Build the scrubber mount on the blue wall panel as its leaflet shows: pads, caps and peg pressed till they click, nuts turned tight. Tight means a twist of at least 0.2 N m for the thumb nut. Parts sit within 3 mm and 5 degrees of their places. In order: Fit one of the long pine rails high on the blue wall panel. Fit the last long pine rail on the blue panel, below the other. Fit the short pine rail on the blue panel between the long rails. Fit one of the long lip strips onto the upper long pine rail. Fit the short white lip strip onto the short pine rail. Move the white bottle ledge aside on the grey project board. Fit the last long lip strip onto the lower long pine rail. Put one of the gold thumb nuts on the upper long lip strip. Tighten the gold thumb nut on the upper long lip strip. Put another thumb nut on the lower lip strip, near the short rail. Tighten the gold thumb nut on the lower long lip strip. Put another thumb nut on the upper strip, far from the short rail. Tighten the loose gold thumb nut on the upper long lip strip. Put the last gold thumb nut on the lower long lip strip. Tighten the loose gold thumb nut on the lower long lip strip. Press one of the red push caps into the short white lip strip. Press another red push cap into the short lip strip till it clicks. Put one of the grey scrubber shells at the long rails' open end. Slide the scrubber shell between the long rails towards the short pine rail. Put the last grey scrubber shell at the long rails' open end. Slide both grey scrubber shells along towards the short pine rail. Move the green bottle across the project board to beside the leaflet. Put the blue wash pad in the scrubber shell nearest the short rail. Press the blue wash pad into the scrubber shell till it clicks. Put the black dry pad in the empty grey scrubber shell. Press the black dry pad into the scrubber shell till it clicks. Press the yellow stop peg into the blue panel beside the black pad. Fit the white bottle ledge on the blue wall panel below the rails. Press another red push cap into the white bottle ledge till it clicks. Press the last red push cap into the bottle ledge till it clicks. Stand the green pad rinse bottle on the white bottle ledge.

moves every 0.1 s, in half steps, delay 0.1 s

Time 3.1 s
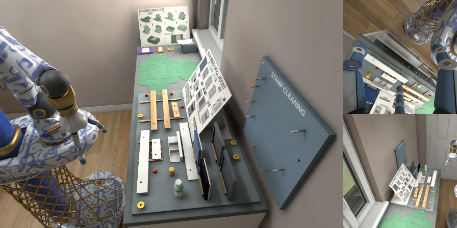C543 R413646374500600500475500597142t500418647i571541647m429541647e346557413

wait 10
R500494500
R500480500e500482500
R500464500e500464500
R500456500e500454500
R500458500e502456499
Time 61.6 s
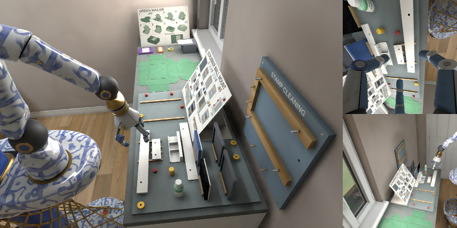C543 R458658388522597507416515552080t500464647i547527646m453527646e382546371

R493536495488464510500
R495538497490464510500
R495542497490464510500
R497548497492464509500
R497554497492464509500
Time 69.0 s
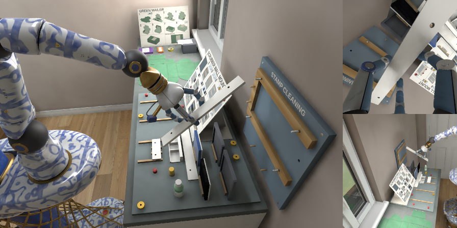C543 R509622378564577498487513598070t500472651i543525646m456525648e392548370

R529482497524526482500
R527482498524524482500
R529484497527522483500
R529484497527522483500
R529484497527520483500
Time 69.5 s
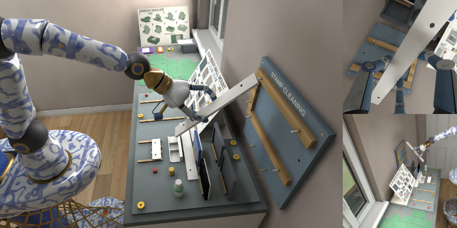C543 R519617377576565499512487598070t500472651i543525646m456525648e395548370

R529484497527520483500
R527486496530520483500
R529488497530518483500
R527488496530516483500
R529486497530516483500
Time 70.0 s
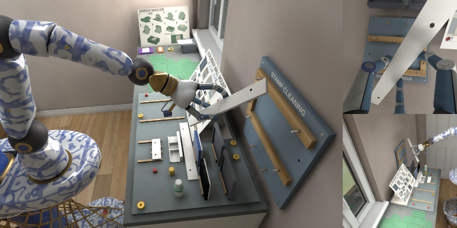C543 R526613377584555500524462589070t500472651i543525646m456525648e397549372

R529488497533516483500
R527490498533514483500
R527488496533514483500
R529490497533512483500
R530492499534510485500
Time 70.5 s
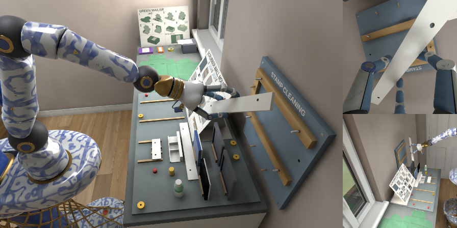C543 R534610376592540502528432568070t500472651i543525646m456525648e403551375

R530492499534510485500
R530490499534510485500
R530492501534508485500
R531494500534506485500
R533494499536506484500
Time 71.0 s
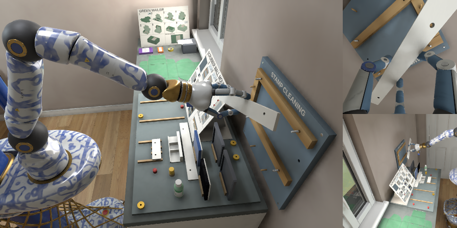C543 R543607376596526504522411540070t500472651i543525646m456525648e410554374

R536494499536504484500
R535496502534504485500e537520482
R537496501533502486500e537522482
R537498501531500487500
R537500504524500491500
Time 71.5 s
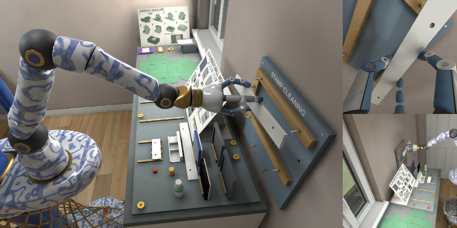C543 R553606376599511507511401509070t500472651i543525646m456525648e420560371

R534500503513500494500
R523498502
hold
hold
hold
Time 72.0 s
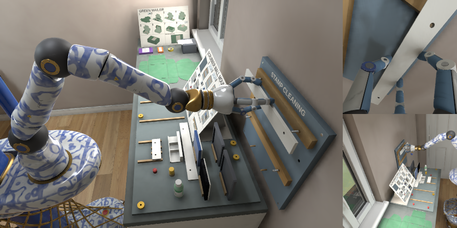C543 R559606377599507507507400500070t500472651i543525646m456525648e424563370

R506500501498500501500
R513498503
R514498501498500501500
R511500501
R511500501
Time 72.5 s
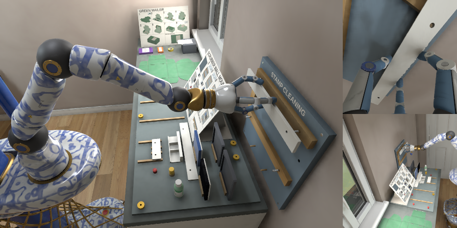C543 R561606377599508507508400501070t500472651i543525646m456525648e425564370

R510500502
R506498501
hold
hold
hold
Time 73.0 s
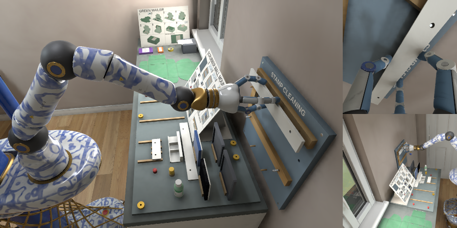C543 R563606377599508507508400501070t500472652i543525646m456525648e426565371

R510502500
R518502500500500497500
R517502502
R510500502
R503498500
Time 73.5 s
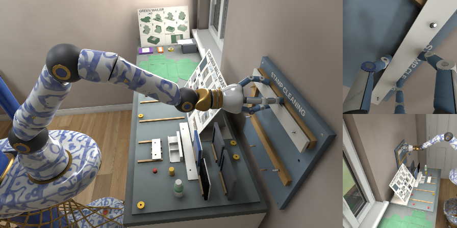C543 R566606377599507507507400501070t500472652i543525646m456525648e429566371

hold
R502498499
hold
hold
R500500500
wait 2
Rt500495499i504502500m496503500
Rt500496499i507504500m493504500
Rt500496499i509505500m491505500
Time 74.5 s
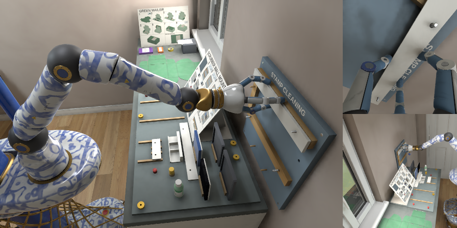C543 R566606377599507507507400501073t500469651i544526646m455526648e429567371

Rt500496498i505503499m495502499
Rt500496498i500499500m501500499
Rt500496498i497498500
Rt500497498m504499500
Rt500499498
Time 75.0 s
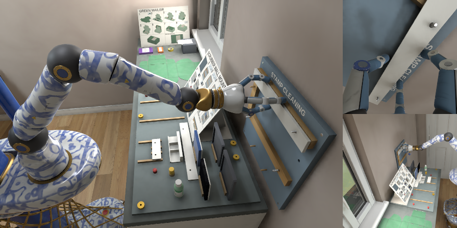C543 R566606377599507507507400501083t500464648i549528646m451528647e429567371

Rt500501499
hold
hold
R482500500
R459500497
R433502498500500510500
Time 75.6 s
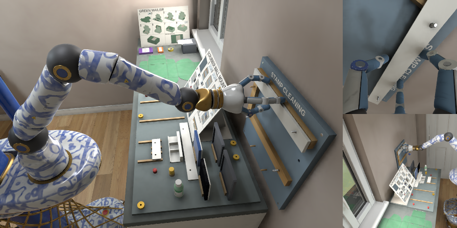C543 R564606377599507507507400501081t500464647i548528646m453528647e426565371

R419508499499500521500
R405518508497498531500
R398528514496496537500
R399536519497498541500
R404542522497498541500
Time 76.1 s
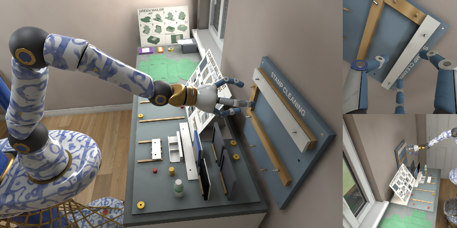C543 R540611379595529508529404503081t500464647i548528646m453528647e407552370

R409548528497498541500
R410552530499498543500
R415554532497498544500
R417556532496498542500
R421560534497500541500
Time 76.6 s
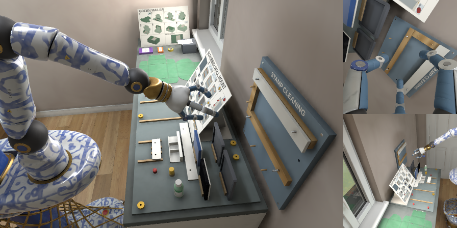C543 R518624385581558509558419505081t500464647i547528646m453528647e396549371

R423562532499500543500
R426564533497500544500
R429568533496500542500
R430572532496500542500
R433574532496500542500
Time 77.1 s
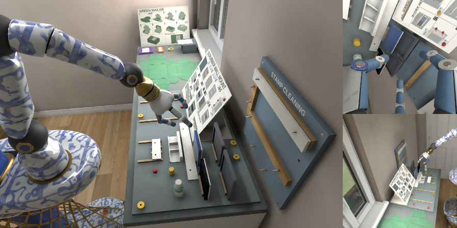C543 R495643394552585507585448507081t500464647i547528646m453528647e394548374

R436578532496500542500
R440582531495500541500
R446588529495500541500
R451592525495500541500
R460596520496500539500
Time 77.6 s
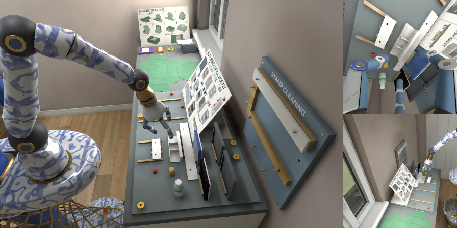C543 R478665402518598503598482508081t500464647i547528646m453528647e408554380

R471596516497500534500
R484580508498500523500
R493556504499500511500
R497528500
hold
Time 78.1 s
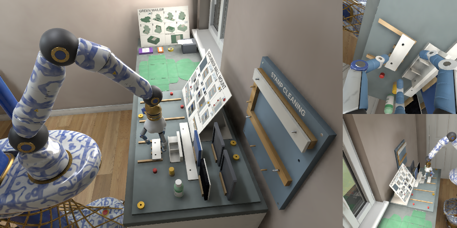C543 R472684405496600500600504508081t500464647i547528646m453528647e421563384

hold
hold
R498516501
R498534501
R498540501498498501500
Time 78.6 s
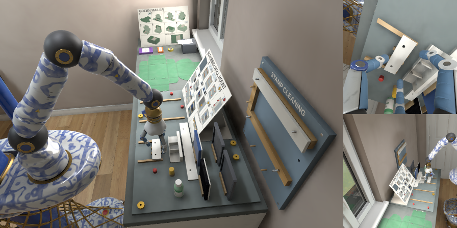C543 R472689405496600500600504508081t500464647i547528646m453528647e424565385

R499532498
R499524498
R499518498
R500510500
hold
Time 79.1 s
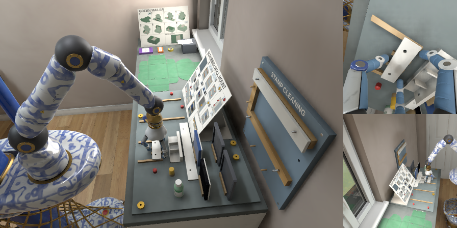C543 R472695405496600499600504509081t500464647i547528646m453528647e427568386

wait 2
Rt500504502i496498500m503498499
Rt500506501
Rt500506501m503498500
Rt500508500
Rt500508499
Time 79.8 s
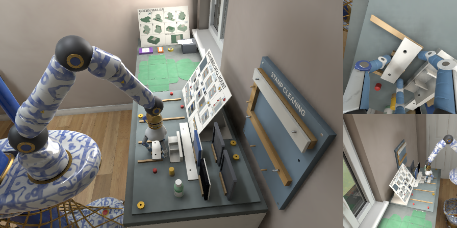C543 R472695405496600499600504509073t500469648i544526646m456526646e428568387

Rt500509499
Rt500508500
Ri500497501m500498500
Rt500507500i500495501m500496500
Rt500509498i500493501m500494499
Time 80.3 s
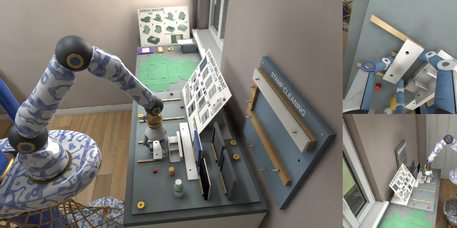C543 R472695405496600499600504509069t500476650i544527646m456527647e428568387

Ri499492500m500493499
Ri498491499m500492499
R500500500
R500492500
R500482500
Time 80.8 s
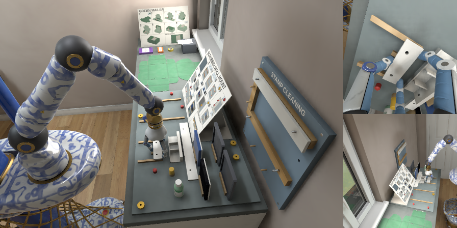C543 R472695405496600500600504509068t500475650i544526647m456525646e427568386

R498476501
R500478500
R500486500
hold
hold
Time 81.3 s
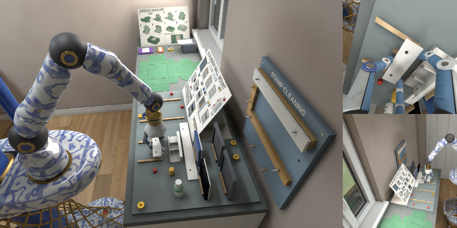C543 R472690405496600499600504509068t500475651i544525647m456525646e425565386

hold
R500482500502504496500
R502462499502510490500
R507446499504516483500
R514440499507522476500
R524440498508524475500
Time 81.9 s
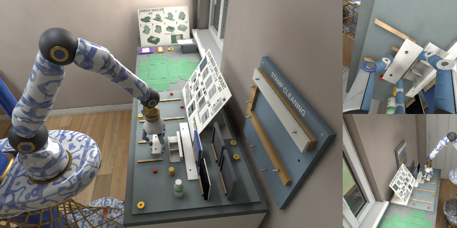C543 R473682405505600502600495500068t500475651i544525647m456525646e416559384

R527442498510524474500
R530446499510526474500
R533448499512526474500
R536452499515524474500
R538454499515524474500
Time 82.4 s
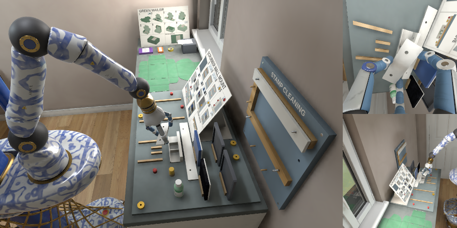C543 R481669405527596507594475478068t500475651i544525647m456525646e406553382

R541456500515524474500
R541458500515522474500
R541460500517522473500
R543460498520522473500
R544460500521522475500
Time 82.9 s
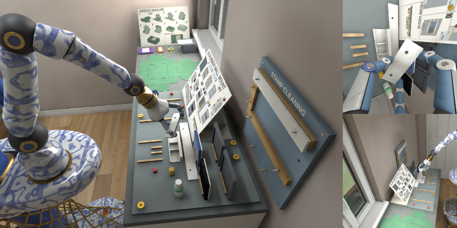C543 R493656405552584512577459452068t500475651i544525647m456525646e399551381

R546462499521520475500
R547464500521520475500
R548466499521518475500
R550468501524518475500
R551468499524518475500
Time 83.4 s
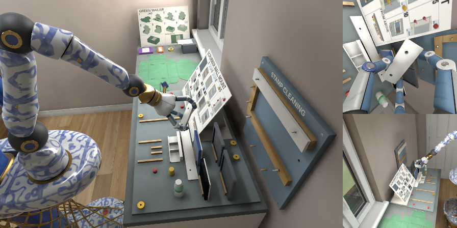C543 R507646405572568516557455431068t500475651i544525647m456525646e401551381

R551468499524516475500
R551470502525514474500
R552470501527514476500
R554472502527514476500
R555472501528512474500e538518508
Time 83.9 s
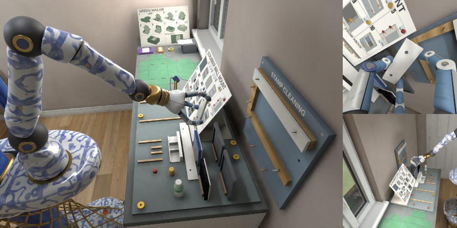C543 R520638405586549517538462416068t500475651i544525647m456525646e406553380

R557474500528510474500
R558476501529510476500
R561478502529508476500
R562480503529508476500
R565482503529506476500
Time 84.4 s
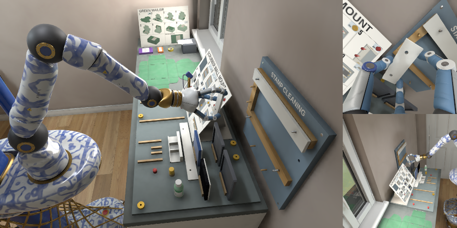C543 R536630405595524517523479405068t500475651i544525647m456525646e417559382

R568486504528504477500
R568492504526504478500
R561496504519502485500
R545498504510500490500
R524500501
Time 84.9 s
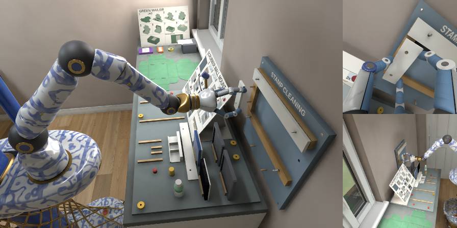C543 R553627406599503516516499401068t500475651i544525647m456525646e432570382

hold
R500500503500500500500
hold
hold
R507498499
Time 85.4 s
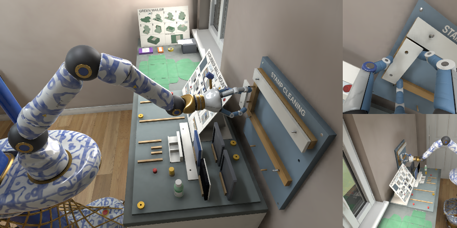C543 R556627407599500516516500401068t500475651i544525647m456525646e434573382

R513498500
R516500500
R514500501
R511500501
R510498502
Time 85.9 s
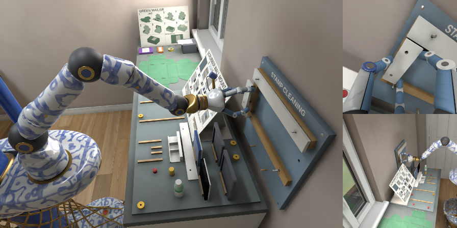C543 R559627407599500516516500401068t500475651i544525647m456525646e436575382

R506498501
hold
hold
hold
R506500501
R514500501
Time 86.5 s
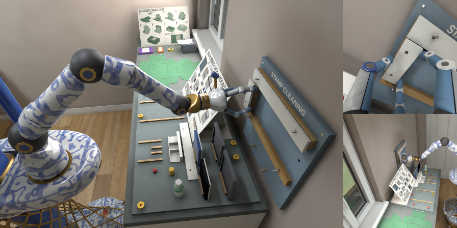C543 R561627407599500516516500401068t500475651i544525647m456525646e436575382

R517500502
R514500501
R507500499
R503498500500498500500
hold
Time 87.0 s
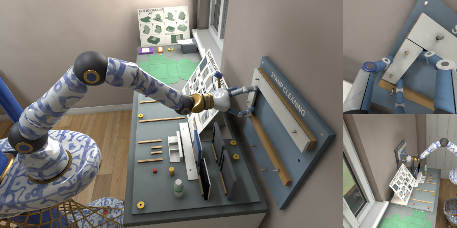C543 R564627407599500516516500401068t500475651i544525647m456525646e438578382

R502500499
hold
Rt500495499i504503500m498501500
Rt500496499i507504500m496502500
Rt500496499i509505500m495503500
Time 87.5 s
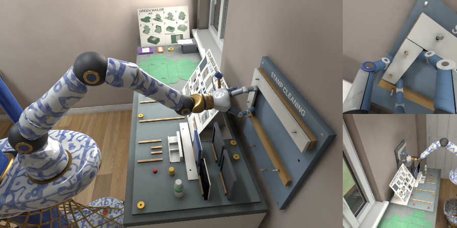C543 R564627407599500517517500401071t500473650i545526647m455525646e438578382

Rt500496498i505503499
Rt500493500i500500499m501500500
Rt500491500i496498500m502499500
Rt500489501i494496500
Rt500491500i497498500
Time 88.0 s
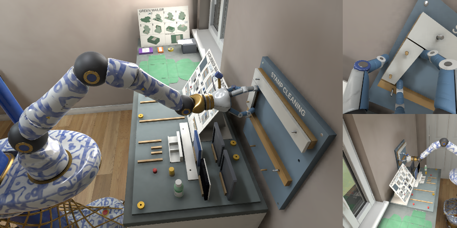C543 R564627407599500517517500401082t500462649i547527646m453527646e438578382

Rt500497499i500499500
Rt500501499i501501500
hold
Rt500502499
Rt500503499i501500500
R497498500t500504498
R480498498t500503499
R462500498498500501500t500502499
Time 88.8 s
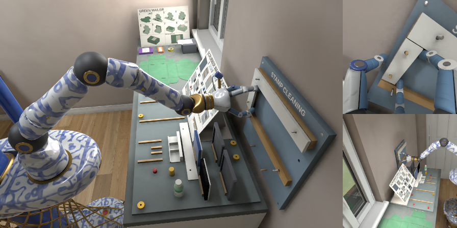C543 R564627407599500517517500401081t500462647i547527646m453527646e437577382

R444502495489498506500t500501500m500501501e464462504
R434506495480496511500
R425512497473494514500
R421518495467492517500
R422524497466490518500
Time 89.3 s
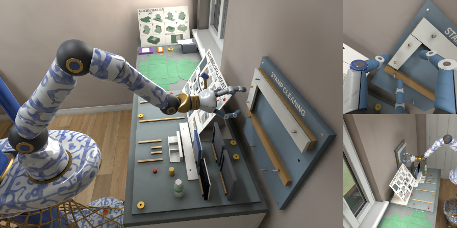C543 R547629406597511520521486403080t500464647i547527646m453528647e425565382

R425526497466490518500
R429528496467490517500
R431530498467488517500
R431534498466488518500
R432536499466488518500
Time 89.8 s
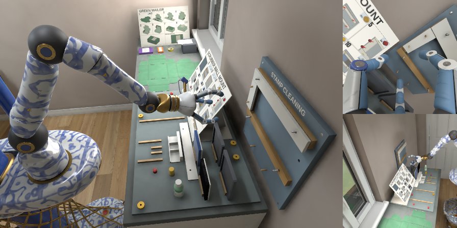C543 R527637405592531522534462414080t500464647i547527646m453528647e413557381

R435538499467486517500
R436538498468486518500
R438538500468486518500
R440540500468486518500
R442542499468484518500
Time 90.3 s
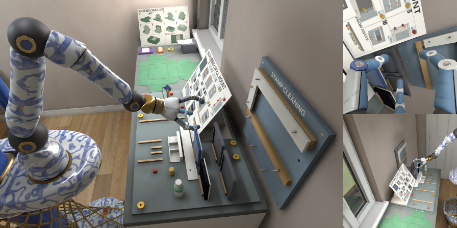C543 R510647405583551521550445433080t500464647i547527646m453528647e405553381

R443542500468482518500
R446544500470482517500
R449546501470482517500
R452548501470482517500
R454548501471482519500
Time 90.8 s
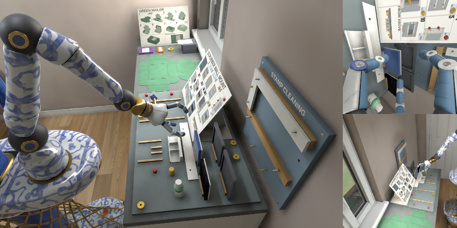C543 R495659405571568517568439460080t500464647i547527646m453528647e401552384

R457550502473482517500
R460552502473480517500
R467556501472480520500
R473560502472480520500
R484564503477480519500
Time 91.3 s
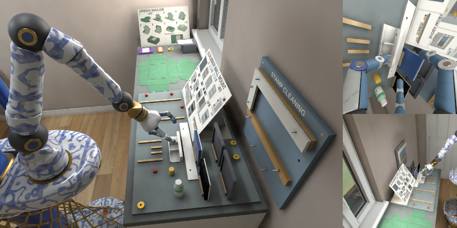C543 R484674405556582509583445488080t500464647i547527646m453528647e405555392

R497564503478480518500
R508556501485486513500
R513544503491492508500
R510524502
hold
